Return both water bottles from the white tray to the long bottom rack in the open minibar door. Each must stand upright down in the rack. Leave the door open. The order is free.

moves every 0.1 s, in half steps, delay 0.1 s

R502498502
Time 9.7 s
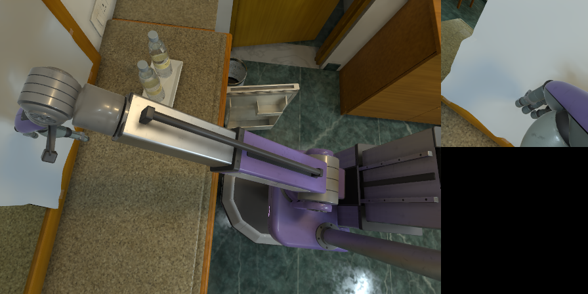C576 R417630287500600500400500509093t515490622i521603619m504605623r487605619l472601598e466593285

hold
Ri501500500r500493502l500498501
Ri502500500m501500500r500464501l501481507
Rm502500500r501442485l504457503
Rm502500500r503440464l509440481
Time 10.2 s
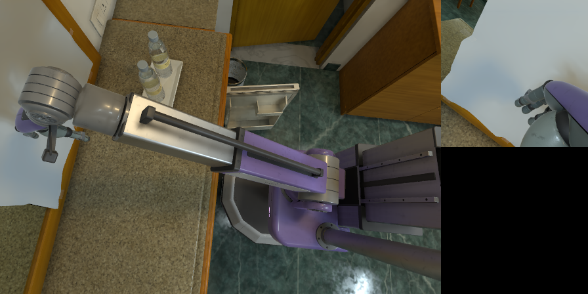C576 R417630287500600500400500509093t515490622i523603619m505605623r487569620l473580605e467593285

Ri501500500r504464462l509453467
Rr503485473
Rr501497492l502496488
Rr500499494l502499494
R501504504499500504500t500502500m500499500l501499497
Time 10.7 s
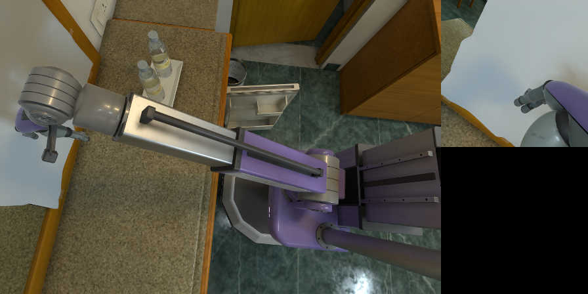C576 R417630287500600500400500509093t515490622i524603619m506605623r491532581l481534573e467593285

R502510510498502509500t500511502i500496502m500495501r500499496l501499497
R507524521495504515500t500501500i500499500m500498500r500500499l501499500
R507538531491506523500t500507501i500497501m500496500r500499498l501500499
R507552541488508529500t500496499i500501500m500501500r500500499l501500500
R505562548489508535500r500500499
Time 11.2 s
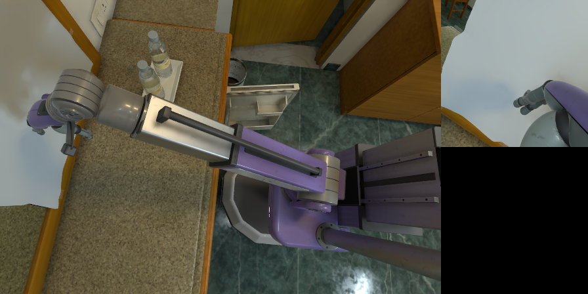C576 R417637293485599495402485513089t515497623i524601620m506601623r491531578l482532570e474604291

R506566552488510538500m500502500r500500501
R505566550488510538500l500500501
R505566550488512538500
R504562546488512538500r500500499
R506558544488514536500r500500499
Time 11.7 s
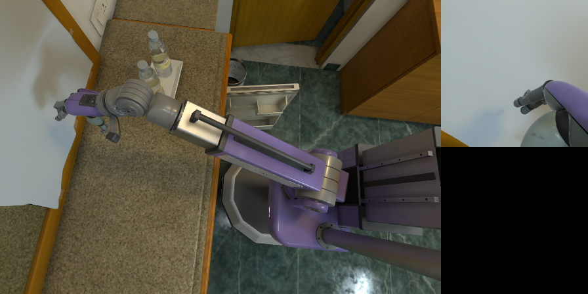C576 R417654305453587488413457525093t515492622i524602620m506603623r491531579l482532571e488631301

R507554539488514536500
R506548536488516536500
R507546529488518536500
R506540525487520534500
R505534521487520532500
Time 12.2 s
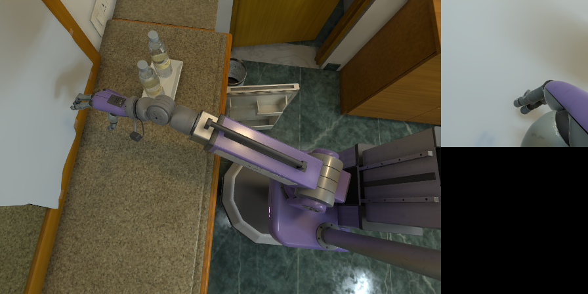C576 R417666313426566488435436542093t515492622i524602620m506603623r491531578l481532571e496655303

R504532518488524527500
R504530516485526526500
R504526509485528526500
R506524509487530523500
R508524506486532518500
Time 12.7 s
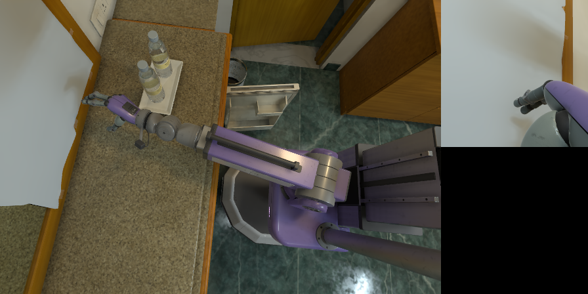C576 R418672317411546500464431562093t515492622i524602620m506603623r491531578l481532571e497670296

R509520504485534514500
R512514499485534514500
R516508496484534512500
R521500491484534510500
R526494486483536508500
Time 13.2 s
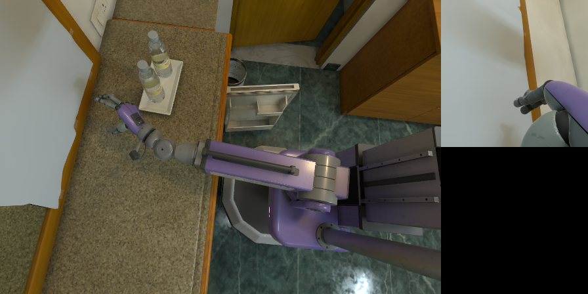C576 R421676318409537521493438578093t515492622i524602620m506603623r491531578l481532571e495675284

R529486483483536508500
R532482480481534508500
R538478479481534508500
R543476480481534506500
R545476482479534505500
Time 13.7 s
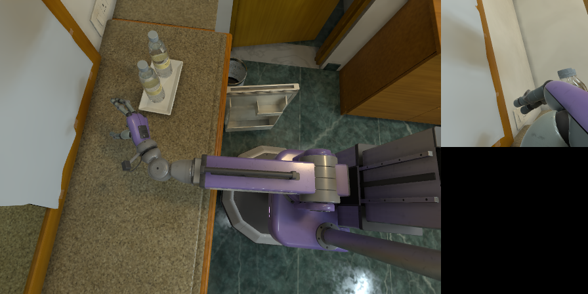C576 R431672314417536543523453585093t515492622i524602620m506603623r491531578l481532571e494670270

R547476483479532505500
R553476488477532505500
R552480496477532505500
R554484502476532503500
R554486510476532503500
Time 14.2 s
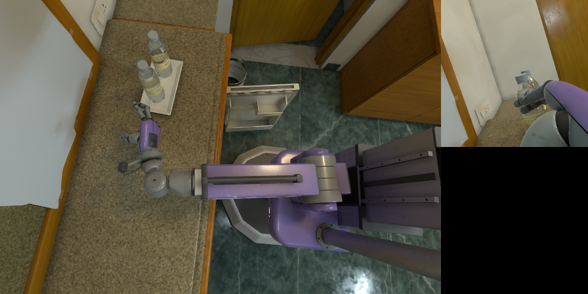C576 R445668312430544556549472583093t515492622i524602620m506603623r491531578l481532571e494660263

R554490521476532503500
R554492529476532503500
R553496537476532503500
R550500542476532503500
R544504550479532505500
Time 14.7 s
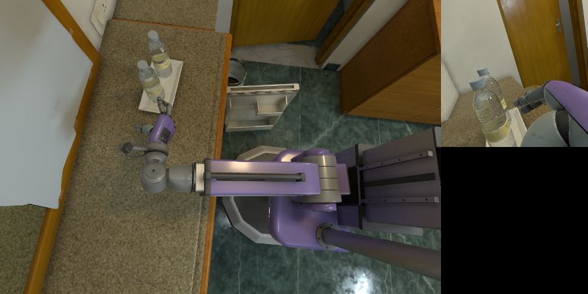C576 R460669320445555563571490570093t515492622i524602620m506603623r491531578l481532571e494651268

R537506553480530504500
R526508552484522504500
R512510542490514502500
R502510528496508501500
R499504513
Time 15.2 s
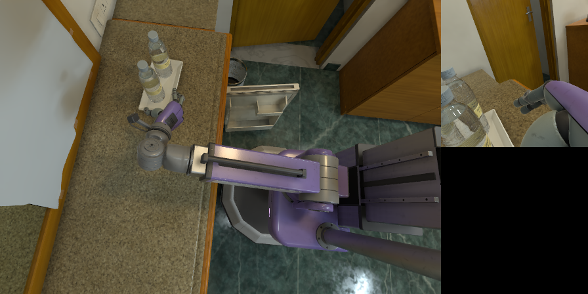C576 R466672331455561565582500557093t515492622i524602620m506603623r491531578l481532571e491649278

R501500504
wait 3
R501498504m500501500
R495504513t500503500i500497501m500497500
R485510526t500505500i500496502m500496500
R473516545i500496502
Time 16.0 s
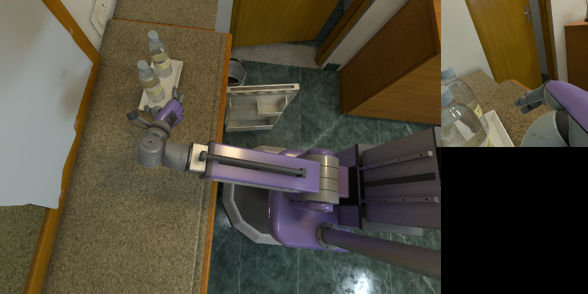C576 R465672333455561565582500557092t515494622i524600620m506602623r491531578l481532571e490650280

R465522561t500504500i500495501m500496500
R460524570t500504500m500496500
R460522566m500496500
R467518553
R477512536
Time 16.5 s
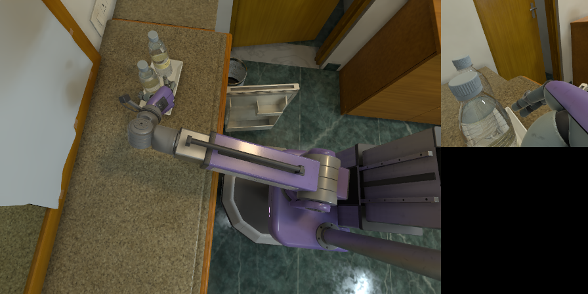C576 R455678348455562565582499557080t515500622i524594622m506596623r491531578l481532571e480654294

R490504519
hold
hold
hold
hold
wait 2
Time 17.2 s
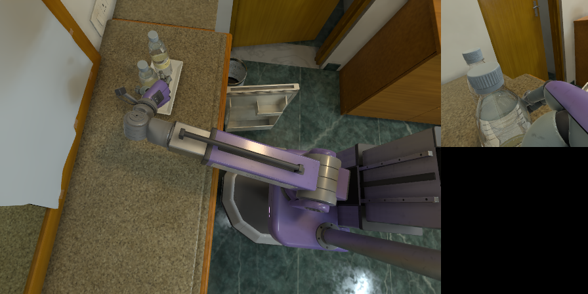C576 R453679352455561565582500557080t515500622i524594622m506595623r491531578l481532571e478655295

R502498502
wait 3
Rt500503500i500488502m500497500
Rt500504500i500487502m500496500
Rt500504500i500490501m500496500
Rt500504500i500497500m500496500
Rt500503500i500504500m500496500
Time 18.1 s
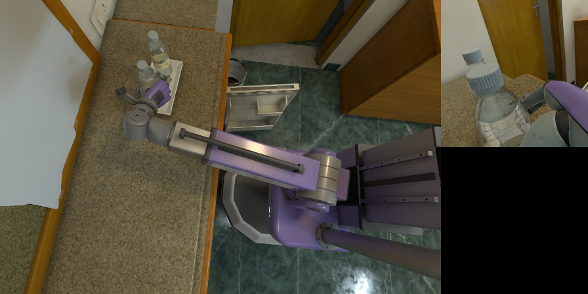C576 R453679352455561565582500557067t515505622i524583623m506590623r491531578l481532571e478654296

Rt500503500m500495500
Rt500504500m500495500
Rt500504500i500502500m500495500
Rt500504500i500503500m500495500
Rt500499500m500495500
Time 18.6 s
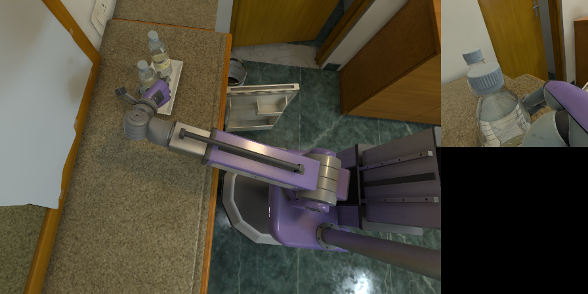C576 R453679352455561565582500557062t515509622i524588623m506583623r491531578l481532571e478654296

Rt500499500i500502500m500499500
Rt501514499i499494501m500493499r500500498l501500499
Rt502529495i499486501m500486497r500499496l502499496
Rt503538489i499481500m500480494r500499496
R502490500t502536490i499485500m500479494r500499496l502499496
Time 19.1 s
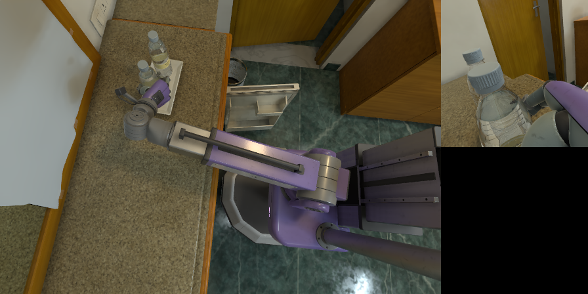C576 R453679352455561565582500557055t516512622i523583624m506581623r491531576l483531567e478655296

R502474500t502537489i499486500m500478494r500499496l502499496
R507452503500502500500r500499496l501499496
R515430505500504500500t505535489r500499496l501499496
R531420509500508500500m499478494r500499496l501500497
R549422518500514502500t506535489r500499496l501500497
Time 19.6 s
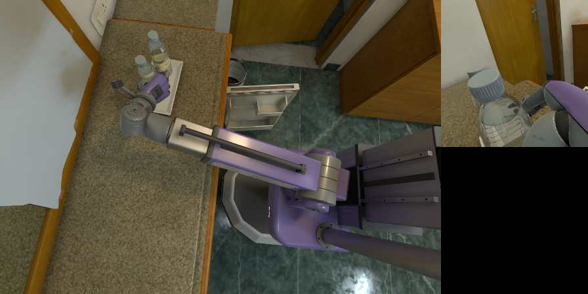C576 R456667353457562566584500555052t514514622i523582624m507580623r492529570l484530561e479644296

R572438527500522502500r500499496
R588458534500526500500
R601472537500530500500t505536488m499479494r500500496l500501499
R605486540502532500500
R603498540502532500500
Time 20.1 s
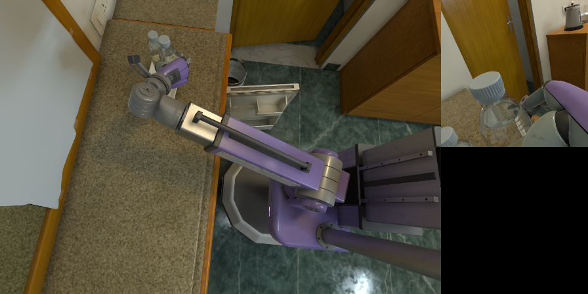C576 R479657362472562574594500535052t515514622i523582624m506580623r492528566l483530557e490636304

R603508540500534500500
R603514540500534500500r500500497l500501500
R601522539500532500500
R601528539500532498500
R599530537500532498500
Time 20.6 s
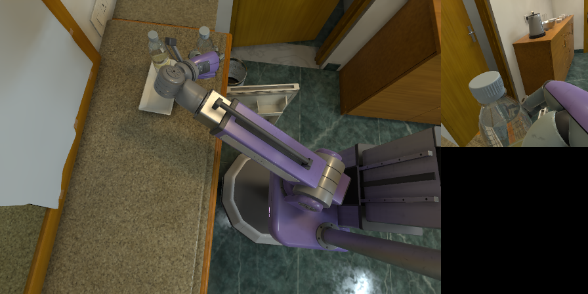C576 R505662372494562578600501507052t515514622i523582624m505580623r492528564l483531557e502641316

R601534537500532500500
R599538537500532500500
R596544536500530500500
R596550534500530500500
R591554531500530500500
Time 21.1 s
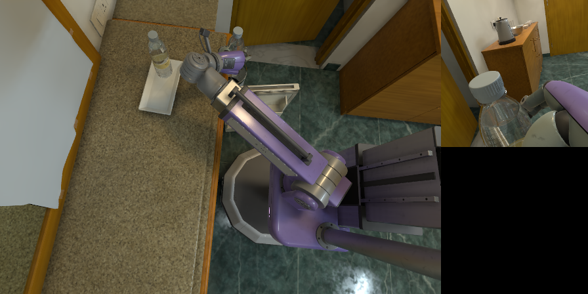C576 R531673381515562577598501481052t515514622i523582624m505580623r492528564l483531557e515650330

R591558531500530498500
R589562529500528498500
R586566526500528500500
R583570522500526500500
R582572518500524500500
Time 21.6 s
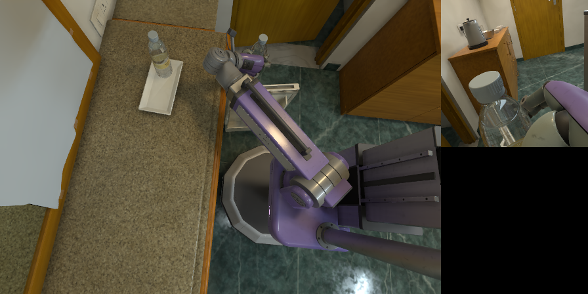C576 R554690389533561572591500458052t515514622i523582624m505580623r492528564l483531557e527663343

R583576514498524500500
R580578511498524500500
R577582505498522500500
R573584498500520500500t503535489
R570588490500518500500
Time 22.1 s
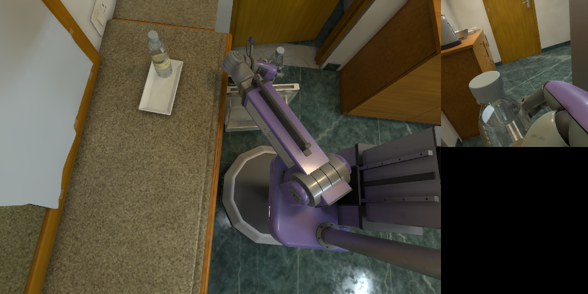C576 R575711391547561564581500441052t515514622i523582624m505580623r492528564l483531557e541680352

R564590484500516500500
R555588479498516502500
R542582476498514502500
R530570479498510500500
R518550482498506500500
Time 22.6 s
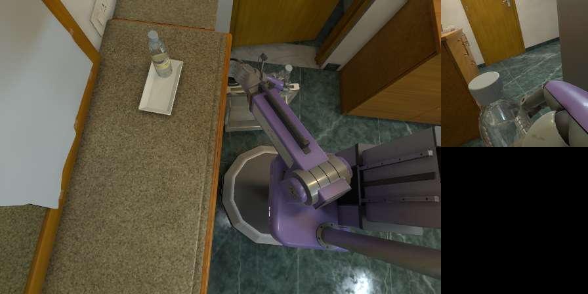C576 R589732386554561558573500431052t514514622i523582624m505580623r492528564l483531557e550697353

R510530488500504500500
hold
hold
R500496498
hold
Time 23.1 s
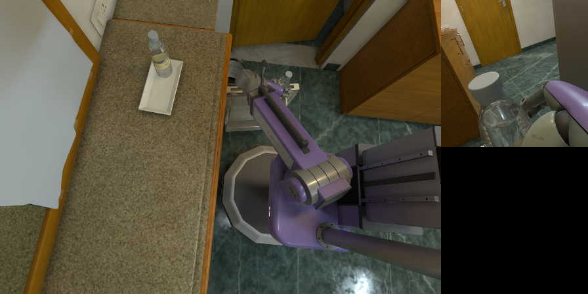C576 R590737385555561557572500430052t514514622i523582624m505580623r492528564l483531557e551701352

R500500498
R497510495500496500500
R492526492504492499500
R484544485505486497500
R480558482503480497500
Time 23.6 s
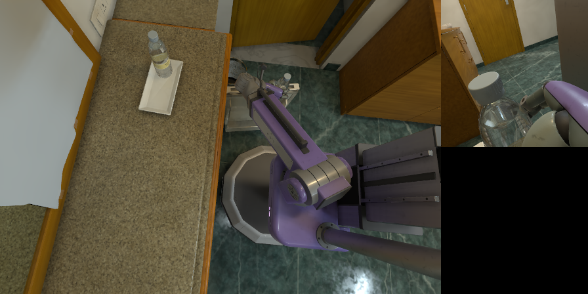C576 R589742383553559561575501434052t514514622i523582624m505580623r492528564l483531557e550706349

R474556485502476498500
R471550490500474498500
R467540497500474498500
R462534502498472500500t505536489m500480495
R459528507498472502500
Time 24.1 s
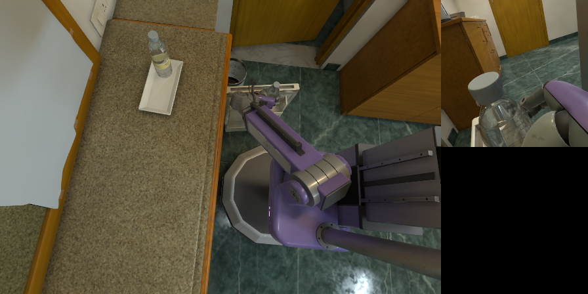C576 R580755382539558572588499453052t514514622i523582624m505580623r492528564l483531557e546717339

R459526509498474502500
R458524505500474502500
R455524502500472502500
R455524500501472504500
R452526498499474504500
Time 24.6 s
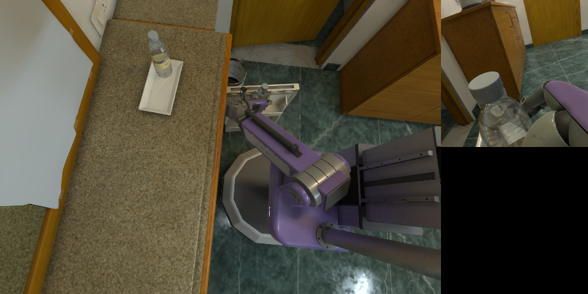C576 R568763384519558579597501476052t514514622i523582624m506580623r492528564l483531557e543723332

R454526496499474504500
R456524496501476504500
R466518495501480504500
R474512496500484502500
R487506495
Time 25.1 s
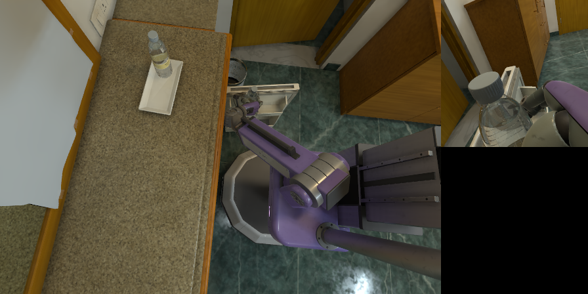C576 R557769384502558581600503495052t514514622i523582624m506580623r492528564l483531557e541727327

hold
hold
hold
R500498500
R500504500e500506500
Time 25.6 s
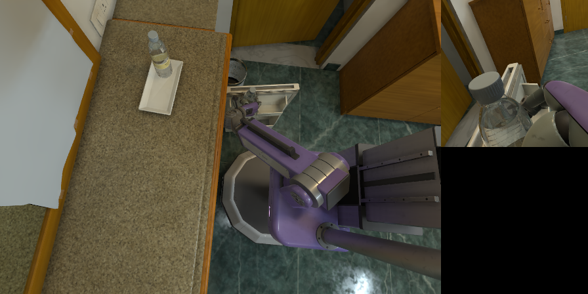C576 R557769384501558581600504496052t514514622i523582624m506580623r492528564l483531557e541727326

R500514500e500516498
R500522498t506536488i500488500e500524498
R500530498e500530500
R500538498e502540498
R500544500e500544500
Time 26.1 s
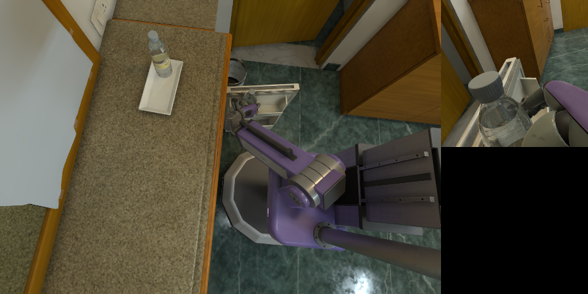C576 R557777384501558581600504496052t515514622i523582624m506580623r492528564l483531557e541734326

R500544500e500546498
R502542500e500542500
R502542498e502542500
R500542498e500542500
R500542498e500544498
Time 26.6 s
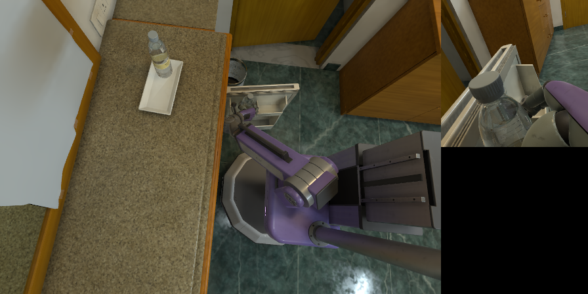C576 R557789384501558581600504496052t515514622i523582624m506580623r492528564l483531557e541747326

R500542500e500544498
R500540500e502542500
R500534500e500536500
R500536498e502538498
R500538498e502540498
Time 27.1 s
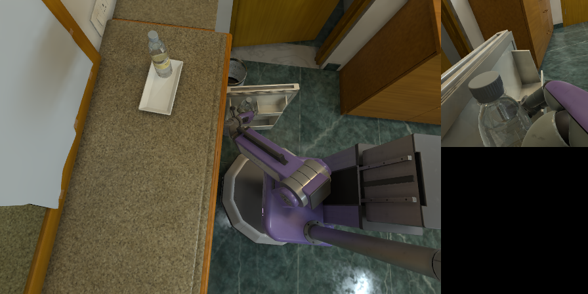C576 R557800384501558581600504496052t515514622i523582624m506580623r492528564l483531557e541757327

R500534498e502536500
R500538500e502540500
R500540500e500542500
R500542500e500544500
R502542498t504536488e502544498
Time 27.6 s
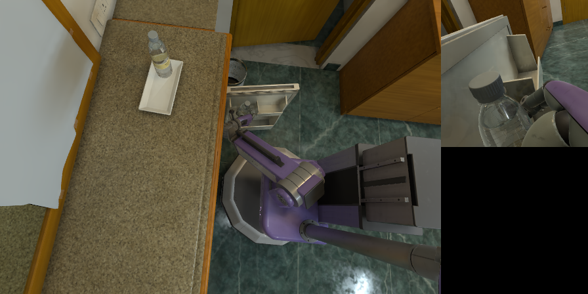C576 R557811384501558581600504496052t515514622i523582624m506580623r492528564l483531557e541768327

R502544498e502546498
R500546498e500548498
R500546500e500548498
R500542500e500544500
R500542500e502544500
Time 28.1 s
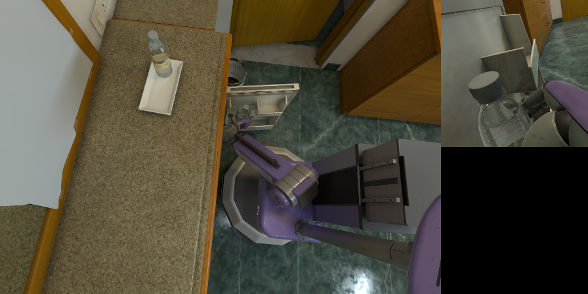C576 R557823384501558581600504496052t515514622i523582624m506580623r492528564l483531557e541781327

R500544498e502546498
R500540498e502542498
R500534498e502536498
R500530500e502532500
R500528500e500530500
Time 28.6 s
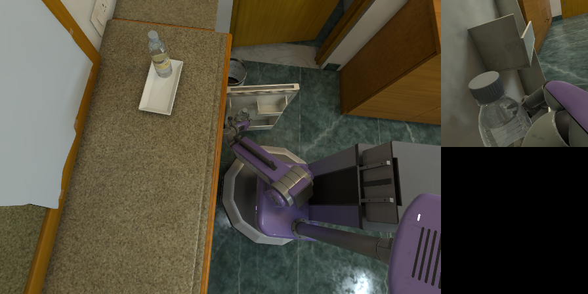C576 R557834384501558581600504496052t515514622i523582624m506580623r492528564l483531557e541791326

R500532500e500536498
R500534498e502538498
R500532500e502536498
R500522500e502526498
R500514500
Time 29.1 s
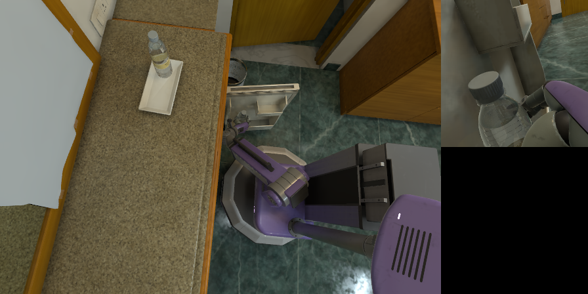C576 R557842384501558581600504496052t515514622i523582624m506580623r492528564l483531557e541800326

Re500506500
hold
hold
hold
hold
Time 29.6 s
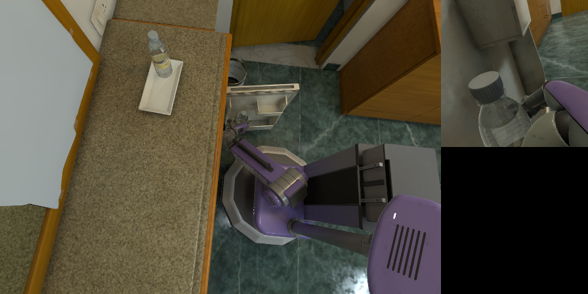C576 R557843384501558581600504496052t515514622i523582624m506580623r492528564l483531557e541801326

R512502499500504500500
R525504501500510500500
R542506503500518500500
R552506505500522500500
R561506505500524500500
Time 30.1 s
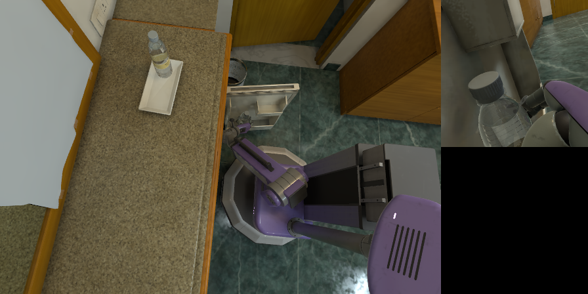C576 R565844384510558581599504485052t515514622i523582624m506580623r492528564l483531557e544802330

R563504506500526500500
R561504507500526500500
R557506506500524500500
R542508503500518500500
R527510502500512498500
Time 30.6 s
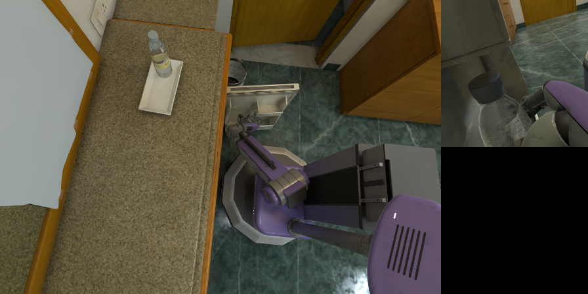C576 R580847386526558577594504466052t515514622i523582624m506580623r492528564l483531557e550804337

R512506499
R504502499500502500500
Rt502536488m499481496
hold
hold
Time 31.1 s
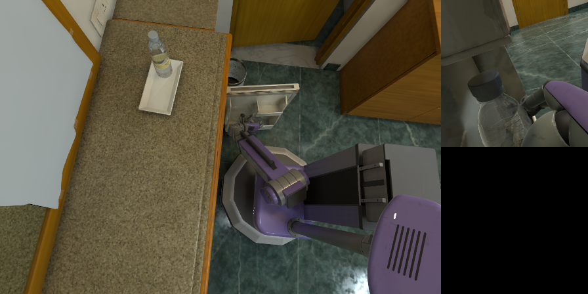C576 R582847386528558576593504463052t517514622i524582624m505580623r492528564l483531557e550805338

R500502500t500519496i500494500m500491498r500500499
Rt501500500i501500500m501500500r500500501
Rt500499500i500501500r499500500
Rm500501500r500500499
Rt499501500i499500500r500500499
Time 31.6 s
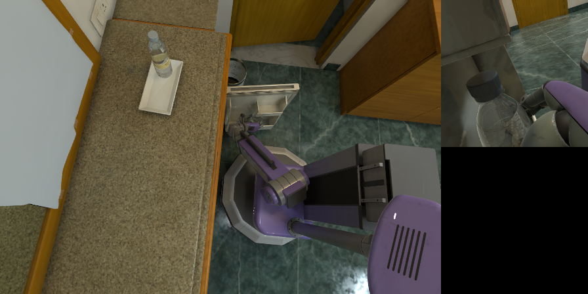C576 R582848386528558576593504463058t517510623i524584624m506582623r492528565l483531557e550805338

Rt500501500i500501500m499501500
Rt500498499i500505499m499505499r500500501
Rt499492499i500512498m500509500r500501505l499501504
Rt498489499i500514497m501511500r500501506l500500506
Rt498491499m501507500l500500510
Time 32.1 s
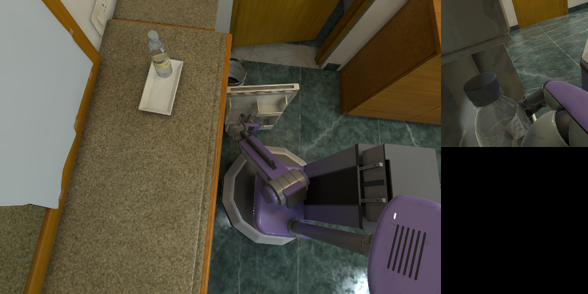C576 R582848386528558576593504463076t516502622i524595622m506591623r492529569l482532560e550805338

Rt499498500r499502508l500501507
Rt500502500i500501500r499501503
Ri500499500r499501503l500501502
Rt500502500i500498500r500501503l500500502
Ri500498501
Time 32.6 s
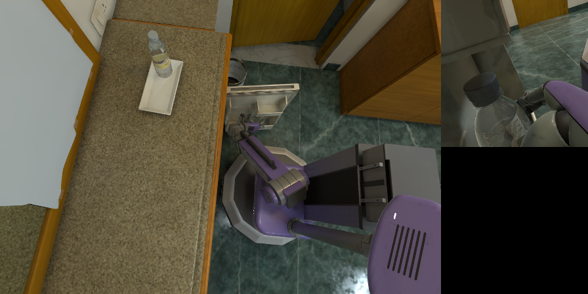C576 R582848386528558576593504463081t515500622i524598621m506594623r491531576l482532568e550805338

Ri500498501
R496498493i500498501l500500502
R492496481498502500500i500497501l500500502
R483492463494506501500
R473486443492508500500
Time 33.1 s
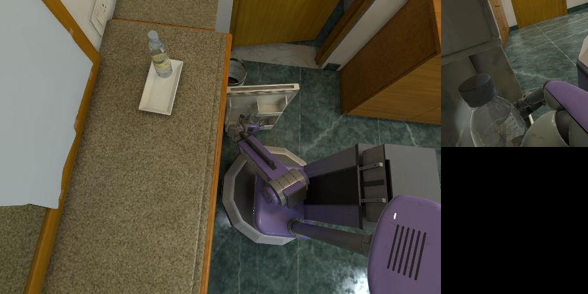C576 R580847382529560575592503462078t515501622i524595622m506594623r492531578l482532570e549804336

R469486435492510500500
R472488441492510500500
R480492455496510499500
R489496470502510500500
R496500484
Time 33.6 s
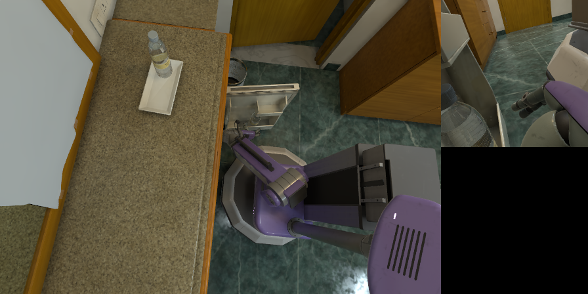C576 R574845368535562570589501454078t515501622i524594622m506594623r492531578l482532570e543801328

R499500494502504500500
R500500498500502500500
hold
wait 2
R500494502
R500488500e500488500
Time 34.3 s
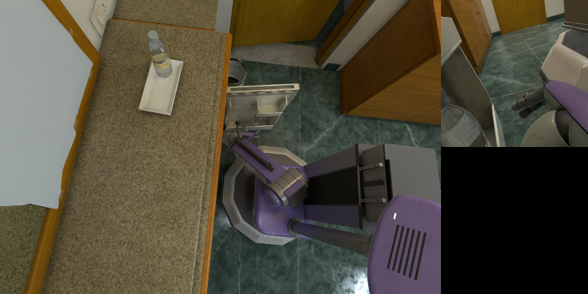C576 R574845367536562570588502453078t515501622i524594622m506594623r492531578l482532570e542801328

R500478500e500478500
R500470500e500472498
R500464500e500464500
R500456500e500456500
R500446500e500446500
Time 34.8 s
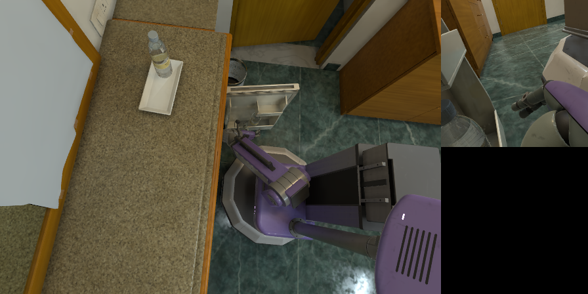C576 R574837367536562570588502453078t515501622i524594622m506594623r492531578l482532570e542792328

R500440500e500442500
R500442500e500446500
R500452500e500452500
R500454500e500456500
R500452500e500454500
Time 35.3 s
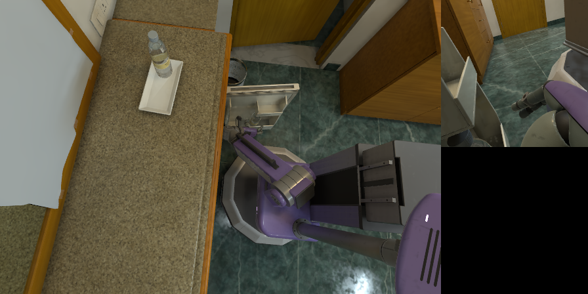C576 R574824367536562570588502453078t515501622i524594622m506594623r492531578l482532570e542779328

R500452500e500454500
R500454500e500454500
R500454500e500454500
R500452500e500452500
R500452500e500452500
